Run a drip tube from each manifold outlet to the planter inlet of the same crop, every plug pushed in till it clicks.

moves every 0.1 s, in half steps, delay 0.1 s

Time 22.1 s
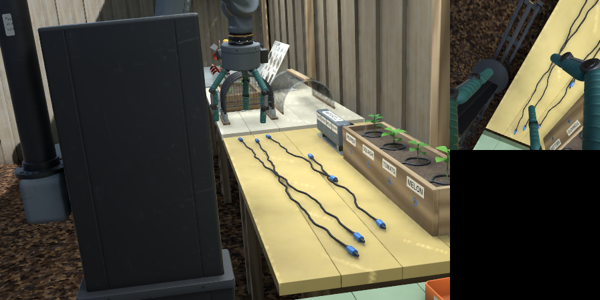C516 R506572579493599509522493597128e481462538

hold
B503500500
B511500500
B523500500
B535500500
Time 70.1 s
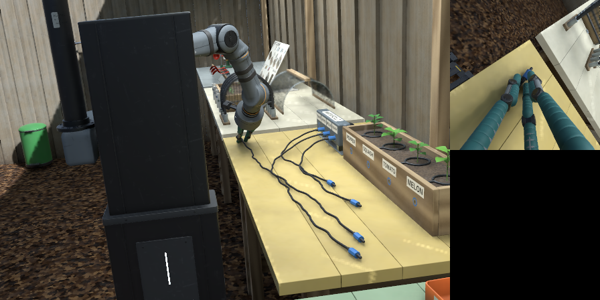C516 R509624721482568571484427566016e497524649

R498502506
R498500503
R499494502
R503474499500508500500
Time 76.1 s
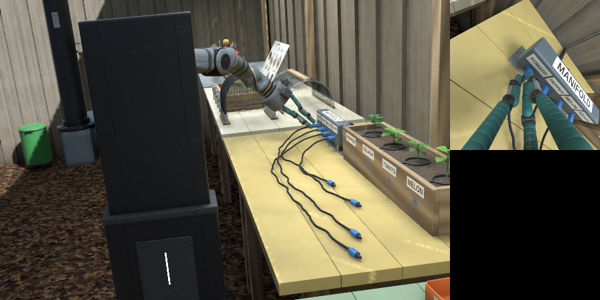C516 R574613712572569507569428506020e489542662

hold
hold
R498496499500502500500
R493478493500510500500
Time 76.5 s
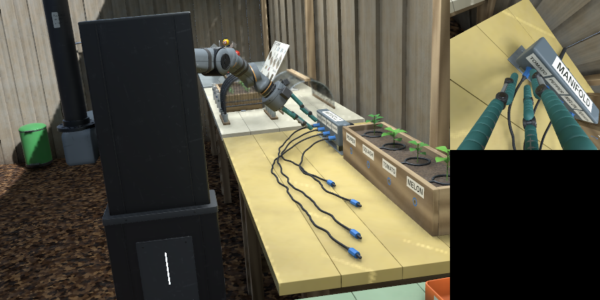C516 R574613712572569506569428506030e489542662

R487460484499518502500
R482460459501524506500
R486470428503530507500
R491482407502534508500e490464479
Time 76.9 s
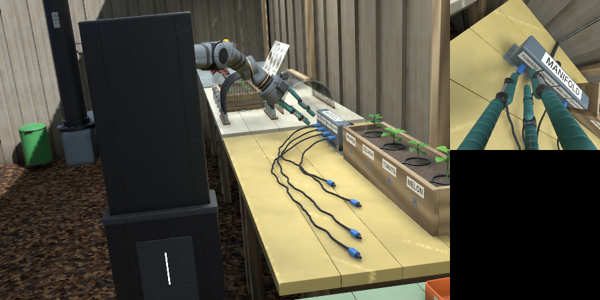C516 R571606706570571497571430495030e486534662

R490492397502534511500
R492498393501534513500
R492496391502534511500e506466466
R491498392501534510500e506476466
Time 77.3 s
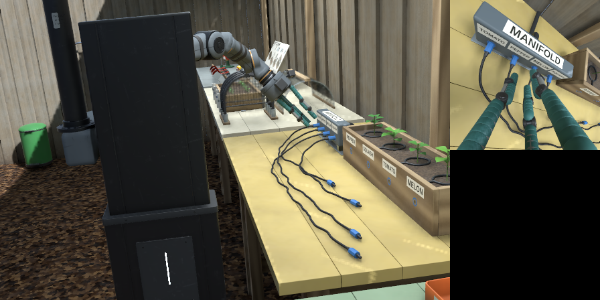C516 R569604684562577482572436475030e486526655

R489500394499534509500
R492502393500534507500
R493504392499534504500
R491504392496534502500e511492469
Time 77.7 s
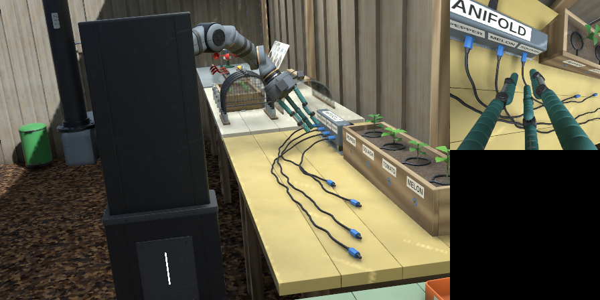C516 R567604661552580469567440456030e488520647

R491508392494534501500e512500467
R492510393496534499500e514502468
R491512392494532498500e512506467
R491512395491532496500
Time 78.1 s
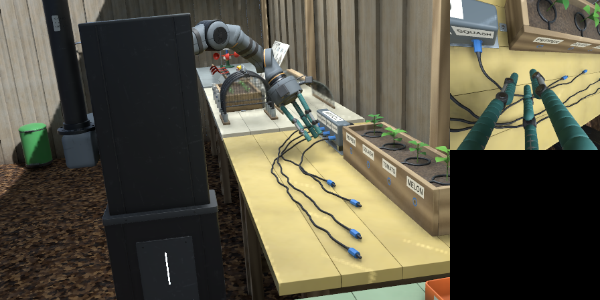C516 R565605638542579456554439443030e490520640

R491518392489532495500
R492514398490530493500
R491514400492530494500
R493520403492530494500e526524472
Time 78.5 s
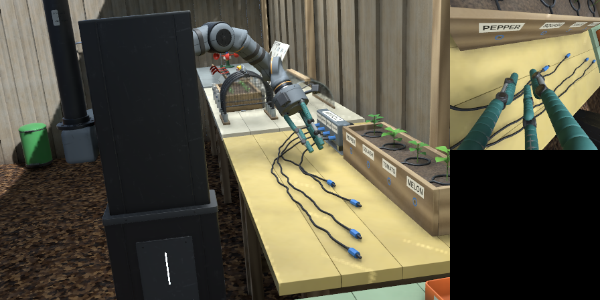C516 R562609614533574442537433436030e495522633

R498526414493528496500
R499530437495524497500
R503528463498516499500
R501522484499508502500
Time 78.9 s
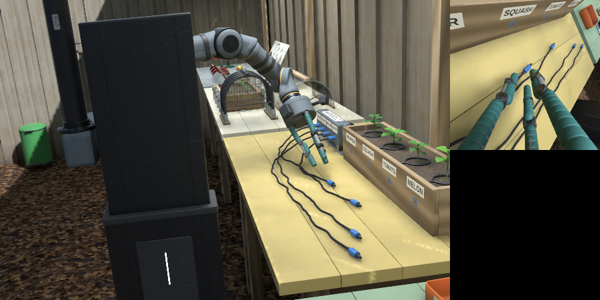C516 R561615598523571433522429433030e501528629

hold
hold
hold
R511506481500502500488
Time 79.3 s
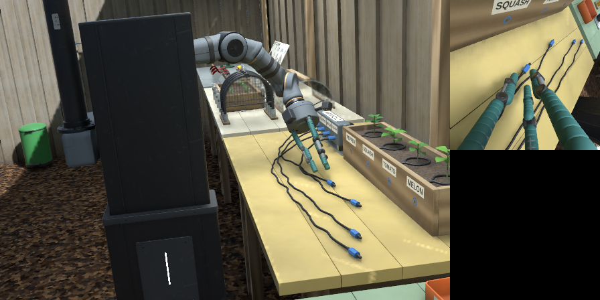C516 R562616597521571433521429433030e502529629

R519516462
R516528465
R508534481
R504526493
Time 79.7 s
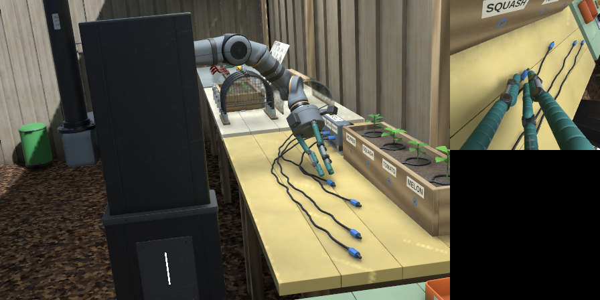C516 R564621591520571432521429432018e506533626

R501516498
R500510500
R500508500
hold
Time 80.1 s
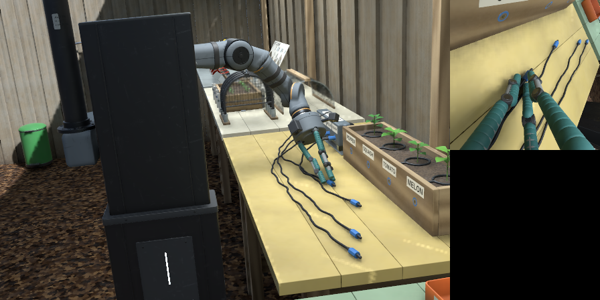C516 R565624590521570432521429433018e506535626

hold
R501506498501500498482
Re492514497
R502506497
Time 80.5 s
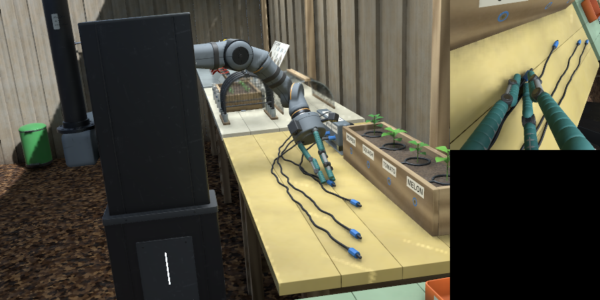C516 R564624590521570432521429433015e506535626

hold
R501502496
R499496497
R500476500496492499500e481490499
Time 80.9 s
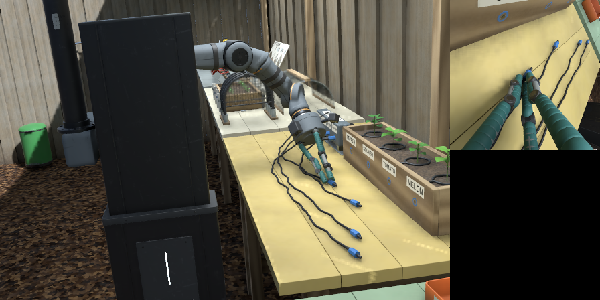C516 R565624590521571432520429432011e505535625

R501452506491482499500
R501446513489474498500
R502454516488470499500
R503466517487466501500
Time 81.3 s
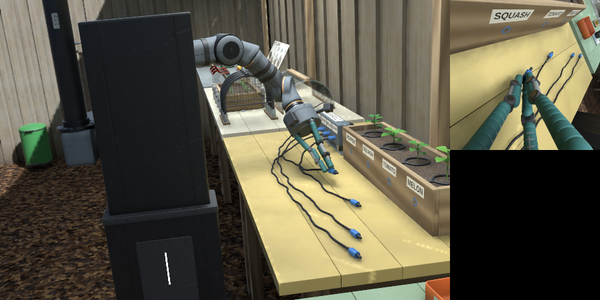C516 R565614592534566433531425442010e497529625

R505472521490464501500
R503478524492464502500
R504480527493464503500e458484484
R504484529496464502500
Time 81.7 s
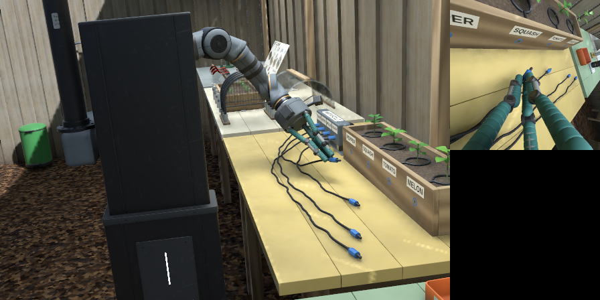C516 R566609597551562441547422459010e488524623

R504486529501464503500
R503488531502462504500
R505488535504462505500
R505492535507464504500e483466474
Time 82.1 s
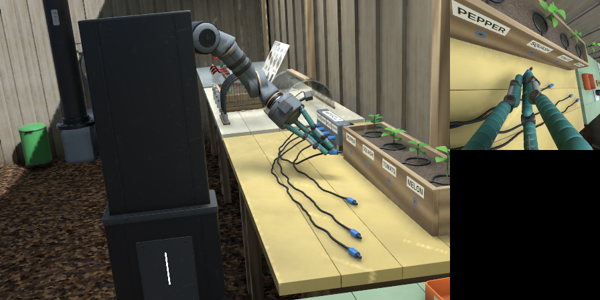C516 R567606604564564458558424473010e481518617

R504496537507464504500e491464477
R503502538508466506500e492468476
R504504541509464504500e496478473
R503512538509464504500e498490470
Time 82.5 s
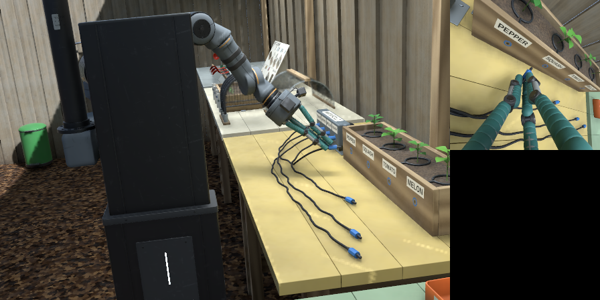C516 R568606612571568480567427485010e480512612

R504514541508464506500e500496471
R509520540505464503500e503512473
R517522536502466501500
R525524524500476500500
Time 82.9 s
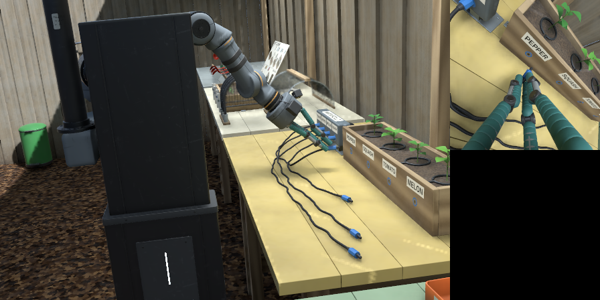C516 R570610621571571501571429501010e481514606

R532524514500484500500
R523516506
hold
hold
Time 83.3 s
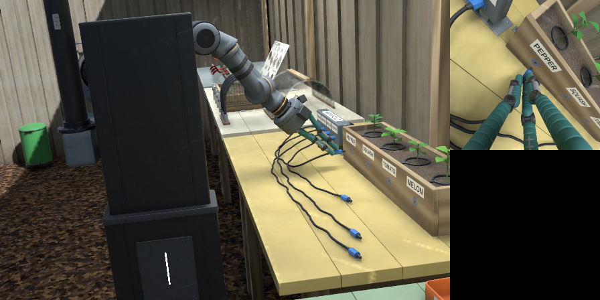C516 R574613622570571506571429506010e483519605

hold
R512502501
R519502501
R521502502500502500500
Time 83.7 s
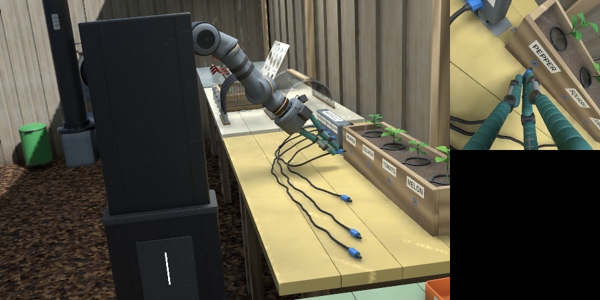C516 R576614622570571506570429506010e484520606

R518500502
R518498502
R519498501
R524496500501500498500
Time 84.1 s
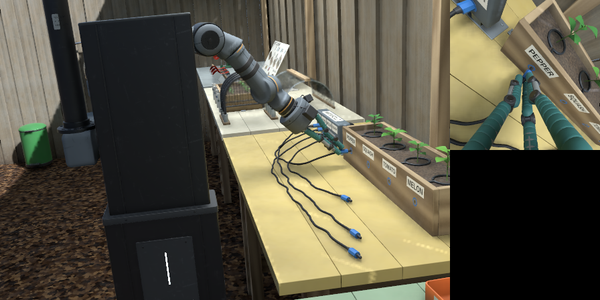C516 R580614623570571505570429506010e487520608

R533494498501500496500
R541490496
R547486495498502492500
R549486495499502487500
